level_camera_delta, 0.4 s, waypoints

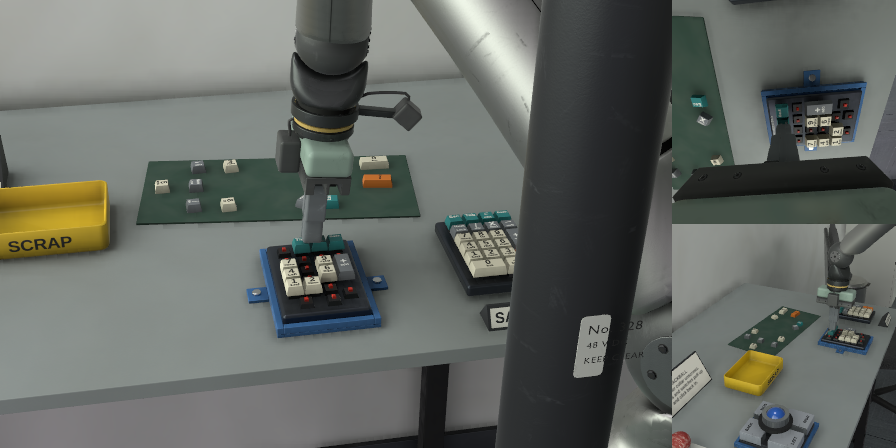R -25 598 988, -10 99 -2, 18 0 -98, 0. Camera 647, 0 51 86, 100 0 0

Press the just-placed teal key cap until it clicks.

R500503502500500500500
